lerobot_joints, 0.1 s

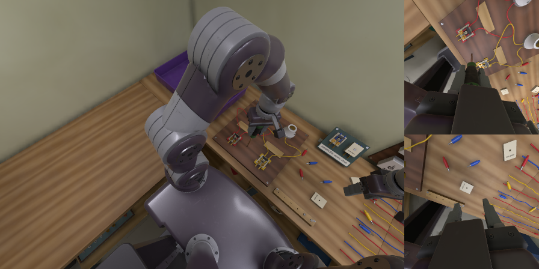R joints 9 14 22 103 0 41 -45, 422 -250 172, 1 0 -100, 59 -81 1, 52. L joints -11 -1 27 113 0 40 59, 357 130 195, 0 -1 -100, 75 -66 0, 30. Torso joints 706. Base. Camera -12 46 749, 34 34 -88, 71 -70 0
{"right_j1.pos": 9.4, "right_j2.pos": 14.1, "right_j3.pos": 21.7, "right_j4.pos": 103.0, "right_j5.pos": -0.3, "right_j6.pos": 40.7, "right_j7.pos": -45.1, "right_grip.pos": 55, "left_j1.pos": -10.9, "left_j2.pos": -1.0, "left_j3.pos": 26.9, "left_j4.pos": 113.3, "left_j5.pos": 0.4, "left_j6.pos": 40.5, "left_j7.pos": 59.4, "left_grip.pos": 32, "t1.pos": 705.6, "forward.pos": 0.0, "left.pos": 0.0, "turn_left.pos": 0.0}

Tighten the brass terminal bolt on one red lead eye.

{"right_j1.pos": 9.4, "right_j2.pos": 14.1, "right_j3.pos": 21.7, "right_j4.pos": 103.0, "right_j5.pos": -0.3, "right_j6.pos": 40.6, "right_j7.pos": -45.1, "right_grip.pos": 55, "left_j1.pos": -8.8, "left_j2.pos": -1.6, "left_j3.pos": 27.1, "left_j4.pos": 114.0, "left_j5.pos": -0.3, "left_j6.pos": 40.1, "left_j7.pos": 76.1, "left_grip.pos": 22, "t1.pos": 705.6, "forward.pos": 0.0, "left.pos": 0.1, "turn_left.pos": 0.0}
